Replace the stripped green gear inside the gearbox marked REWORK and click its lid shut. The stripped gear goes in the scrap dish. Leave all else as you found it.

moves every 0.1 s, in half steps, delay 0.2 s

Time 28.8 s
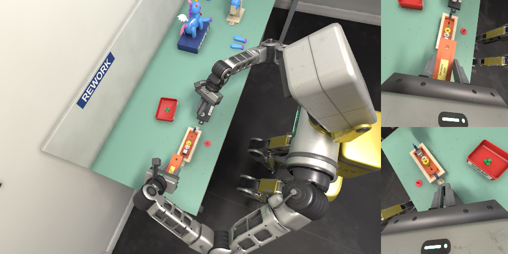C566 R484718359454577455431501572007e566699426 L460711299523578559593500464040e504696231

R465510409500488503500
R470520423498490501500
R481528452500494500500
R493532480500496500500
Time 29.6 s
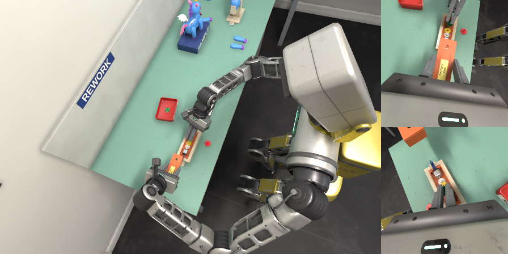C566 R474724334460577450422501563007e548702407 L460711299523578559593500464040e504696231

hold
R500500500
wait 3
R500502500
R499506498
R499508498
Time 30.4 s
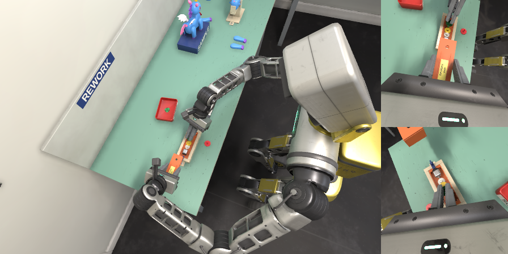C566 R473724334460577450422501563007e548702407 L460711299523578559593500464040e504696231

R500508500
R500510500
R500512500
R500512500
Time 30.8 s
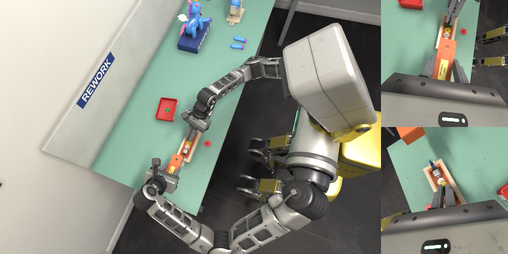C566 R473726334460577450422501563007e548702407 L460711299523578559593500464040e504696231

R500508500
R500504500
hold
hold
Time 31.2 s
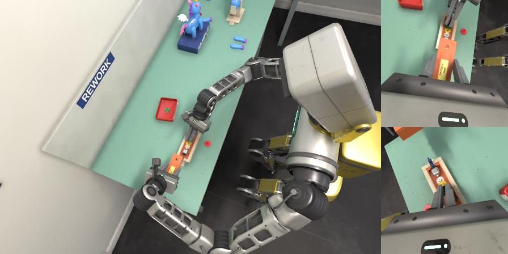C566 R473728334460577450422501563007e549703406 L460711299523578559593500464040e504696231

hold
R500500500500500500519
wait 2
R500500500
R500498500
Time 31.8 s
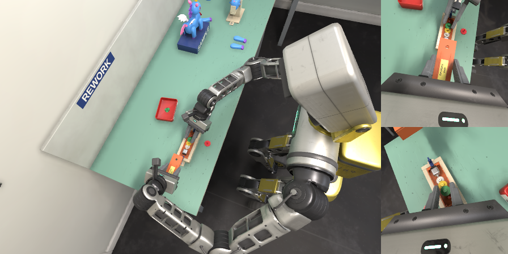C566 R473728334460577450422500563026e549703406 L460711299523578559593500464040e504696231

R503482500
R509464498500502500500
R535464496500508500500
R562478493500514500500
R578498491500518503500
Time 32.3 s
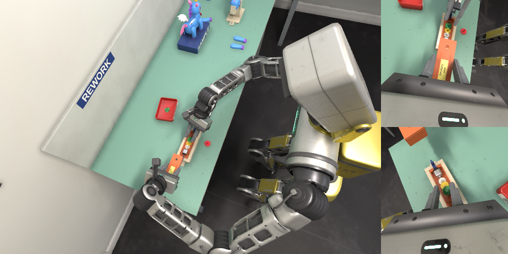C566 R475723333459576450423500564026e548702407 L460711299523578559593500464040e504696231

R578514491500516503500
R552526493500510500500
R520532497
R504522499
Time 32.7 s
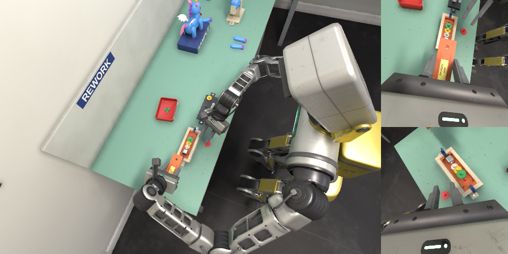C566 R491724332452576455431499572026e556706411 L460711299523578559593500464040e504696231

R502508499500500500500
R500500500
hold
hold
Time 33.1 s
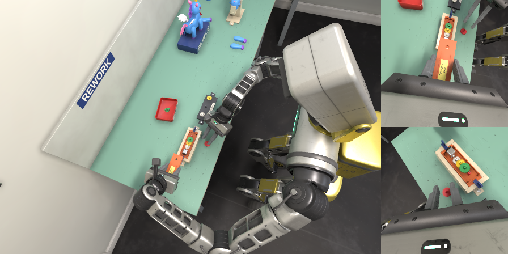C566 R493727331452576456432500573026e559709411 L460711299523578559593500464040e504696231

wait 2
R500508500
R500518500
R500524500
R500524500
R500522500
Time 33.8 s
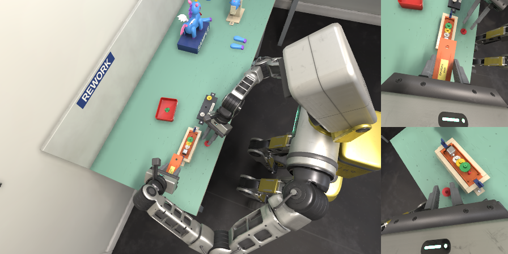C566 R492729331452576456432500573026e560709411 L460711299523578559593500464040e504696231

R500518500
R500512500
R500508500
hold
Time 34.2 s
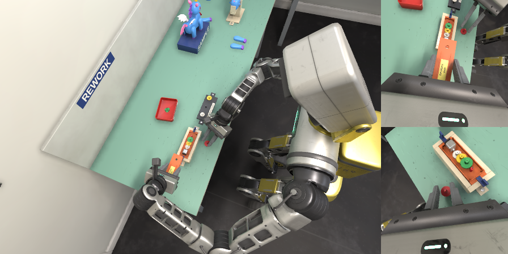C566 R492734331452576456432500573026e561711411 L460711299523578559593500464040e504696231

hold
R500500500500500500474
hold
hold
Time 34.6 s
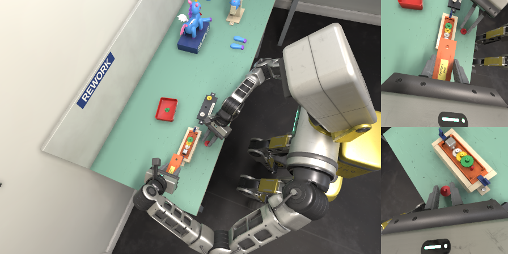C566 R492735331452576456432500573026e562711411 L460711299523578559593500464040e504696231

hold
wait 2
R500482500
R498464501
R494444502
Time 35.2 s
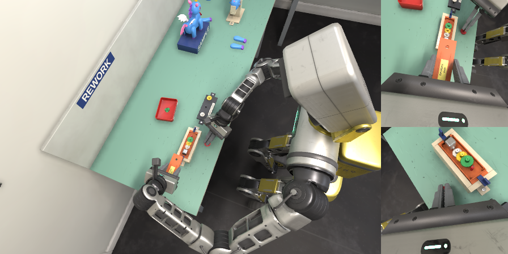C566 R492735331452576456432500573004e562711411 L460711299523578559593500464040e504696231

R484434505
R462446513
R441466521
R435488526
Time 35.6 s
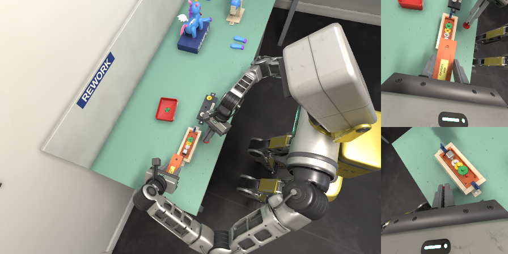C566 R491724332452576456432500573004e557707411 L460711299523578559593500464040e504696231

R438504524
R458516517
R479520508
R494516502
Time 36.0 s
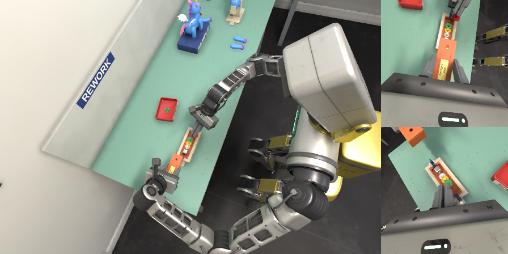C566 R478720337453576456432500573004e551702410 L460711299523578559593500464040e504696231

hold
hold
hold
hold
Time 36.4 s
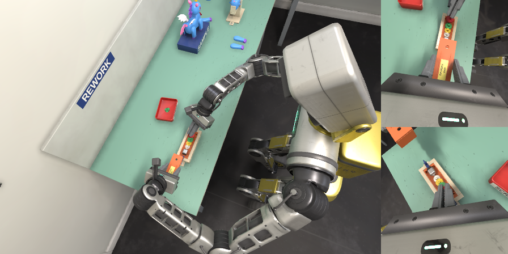C566 R475723338452576456432500573004e551703410 L460711299523578559593500464040e504696231

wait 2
R501502502
R501506502
R500508500
R500508500
R500508500
R500510500
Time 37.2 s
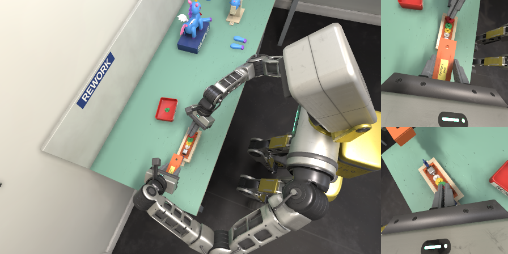C566 R475724338452576456432500573004e552703410 L460711299523578559593500464040e504696231

R500508500
R500504500
R500502500
hold
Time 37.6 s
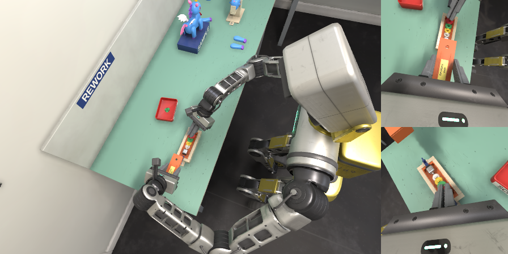C566 R475726338452576456432500573004e552704410 L460711299523578559593500464040e504696231

hold
R500502500500500500522
hold
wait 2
R500488500
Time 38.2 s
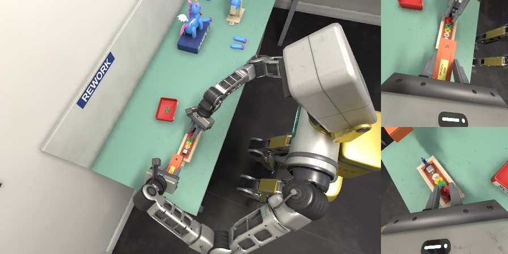C566 R475726338452576456432500573026e552704410 L460711299523578559593500464040e504696231

R500472500
R504458512500500500505 L504500509
R513448530 L510502527
R521448554500500500508 L518504551
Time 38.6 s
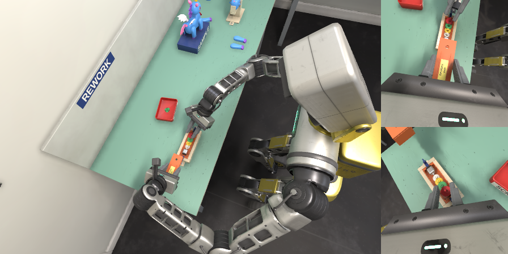C566 R475724338452576456432500573026e552703410 L460711299523578559593500464040e504696231

R527460572 L527504572
R530470580500500500508 L533506588
R530476577 L537508592
R524482562500498500503 L533518588
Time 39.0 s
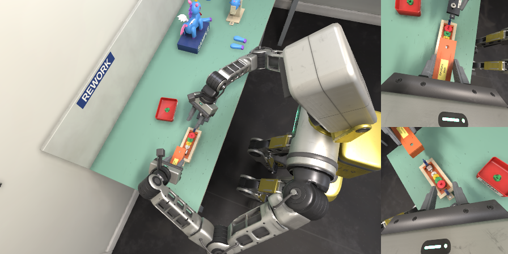C566 R479713349452576456432499573039e556698418 L464712310523578558593500464040e503698236

R517488542 L529536576
R509494526 L519550553
L509556526
L502548506
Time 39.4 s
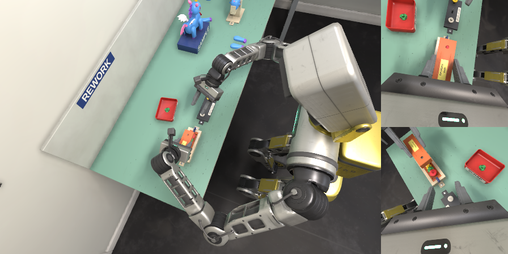C566 R485709363452576455431499573050e565695427 L472716329523578558593500464040e502703246

L502534499
L502522499
L499516498
L499512498
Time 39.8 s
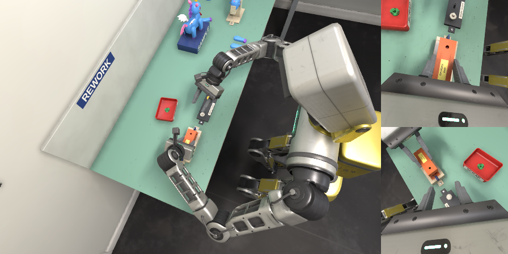C566 R485709364452576456431499573050e566695428 L473726332523578559593500464040e504707247

L500508500
L500504500
L500502500
hold
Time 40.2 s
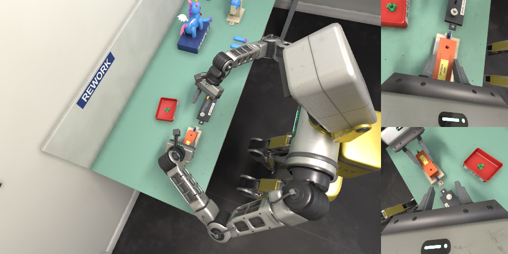C566 R485709364452576456431499573050e566695428 L473729332523578559593500464040e505708247

hold
L500506500
L500512500
L500520500
L500524500
L500524500
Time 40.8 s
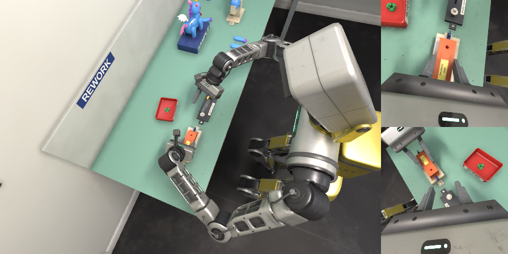C566 R485709364452576456431499573050e566694428 L473730332523578559593500464040e505708247

R498502501 L500524500
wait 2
L500516500
L500508500
L500502500
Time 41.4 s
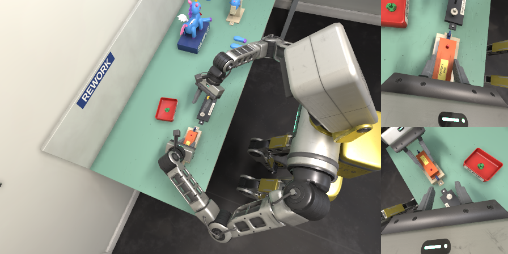C566 R486709364452576456431499573050e566695428 L473730332523577559593500464040e506708247

L500496500
hold
hold
L500496500498500501528
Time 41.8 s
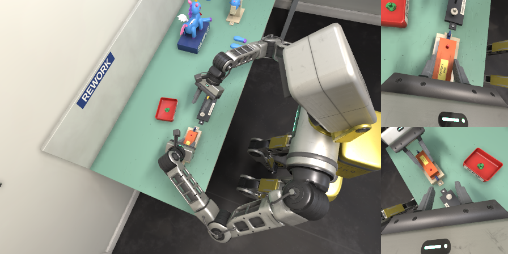C566 R485709364452576456431499573050e566695428 L473730332523578559593500464040e505708247

hold
hold
hold
hold
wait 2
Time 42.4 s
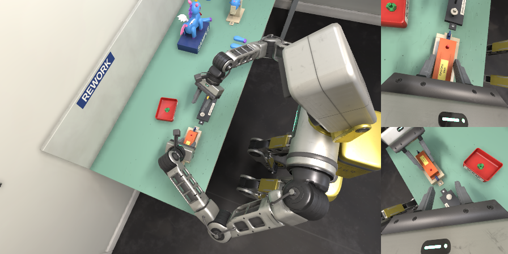C566 R485709364452576456431499573050e566695428 L473729332523577559593500464061e506708247

hold
L500492500
L500476500
L500456497
L500436490
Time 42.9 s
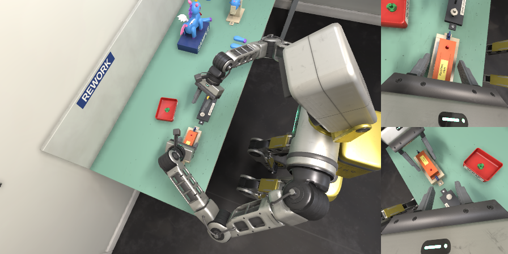C566 R485709364452576456431499573050e566695428 L473728332523578558593500464068e505707247

L504428472
L507432450
L509446436
L510458430
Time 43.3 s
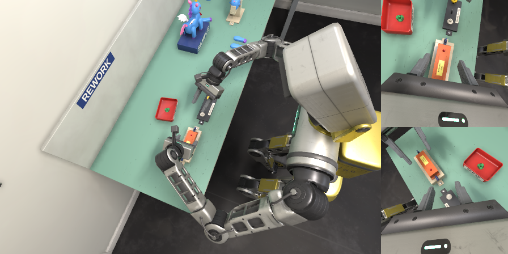C566 R485709364452576456431499573050e566695428 L473716329522578558593500464068e502703246

L509470441
L506480458
L505488476
hold
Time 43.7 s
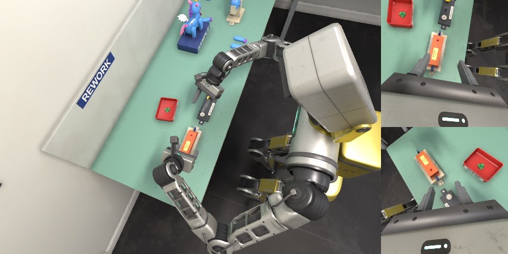C566 R485709364452576456431499573050e566695428 L475706315522578559593501464068e504699236

hold
hold
hold
hold
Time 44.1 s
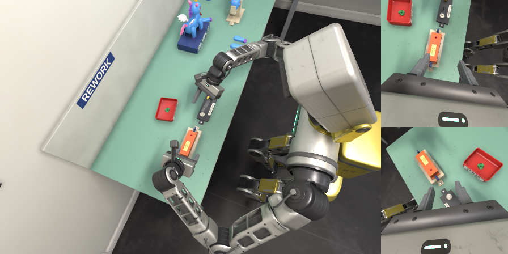C566 R485709364452576456431499573050e566695428 L476704312523578558593500464068e504698233

hold
hold
hold
hold
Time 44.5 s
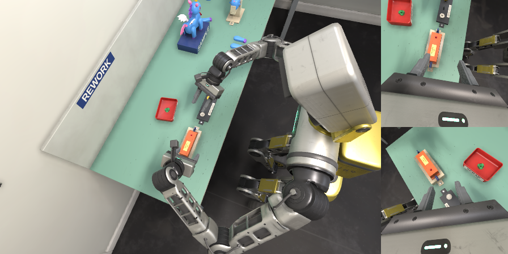C566 R485709364452576456431499573050e566695428 L476704312523578558593500464068e504698233

hold
hold
hold
hold
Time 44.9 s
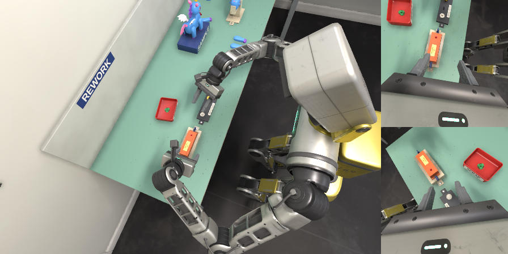C566 R485709364452576456431499573050e566695428 L476704312523578558593500464068e504698233

done
